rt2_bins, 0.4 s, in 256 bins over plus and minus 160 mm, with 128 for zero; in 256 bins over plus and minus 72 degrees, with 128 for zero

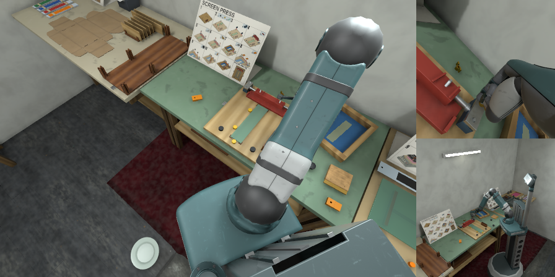R 426 -454 50, 10 -14 -99, 60 -78 17, 0, tips 21 44 80, 18 42 122, 6 44 74. Base. Camera 3 150 766, 47 -18 -87, -35 -94 0

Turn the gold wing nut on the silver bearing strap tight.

0 123 119 128 128 128 126 255 128 128 128 128 129 128 128 128 128 128 128 128
